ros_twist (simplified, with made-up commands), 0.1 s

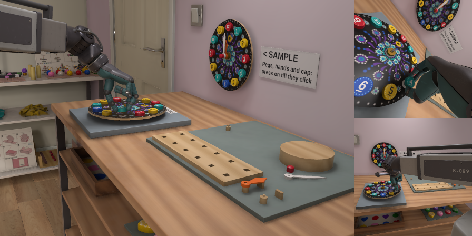R 622 247 72, -3 -21 -98, 98 -22 2, 24, tips 15 27 121, 23 67 123, 6 65 122, -8 29 64, -17 31 56. Base. Camera 137 -738 350, 55 79 -27, 82 -57 2

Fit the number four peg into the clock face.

twist: {linear: {x: -0.001, y: -0.003, z: -0.011}, angular: {x: 0.17, y: 0.00, z: -0.22}}
gripper: {position: 0.009}
thumb: {thumb_x: 0.000, thumb_y: 0.000, thumb_z: 0.000}
index: {index_x: 0.000, index_y: 0.000, index_z: 0.000}
middle: {middle_x: 0.000, middle_y: 0.000, middle_z: 0.000}
ring: {ring_x: 0.000, ring_y: 0.000, ring_z: 0.000}
little: {little_x: 0.000, little_y: 0.000, little_z: 0.000}
cmd_vel: {linear: {x: 0.000, y: 0.000}, angular: {z: 0.00}}
